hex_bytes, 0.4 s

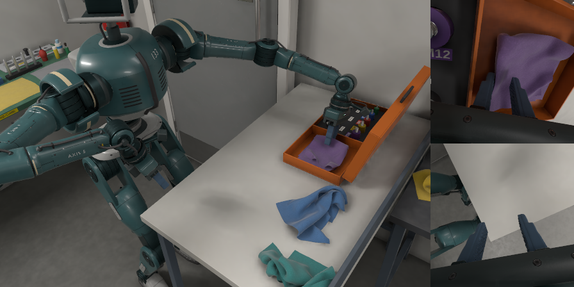R -225 714 758, 28 94 20, 59 0 -80, 50. L 336 843 1035, -22 94 -25, -61 -34 -72, 26. Base. Camera 879, -6 62 78, 100 9 0

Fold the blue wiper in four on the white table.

8008008008008008008C08018166A5800800800C49800800800
